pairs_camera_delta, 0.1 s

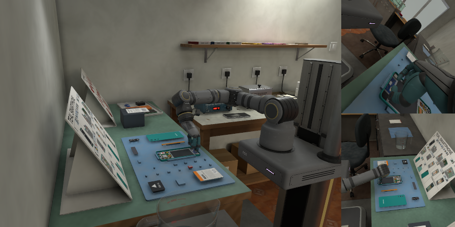R 92 145 993, 0 96 26, 35 25 -90, 9, tips 15 24 92, 15 54 94, 5 37 62. Base. Camera 452, 1 -95 -30

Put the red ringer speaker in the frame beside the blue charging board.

position x=-2 y=-2 z=-2 grip=-4 thumb thumb_x=-1 thumb_y=+3 thumb_z=-1 index index_x=+0 index_y=-2 index_z=-1 middle middle_x=+0 middle_y=-1 middle_z=+0 | base forward=+0 left=+0 turn_left=+0.0
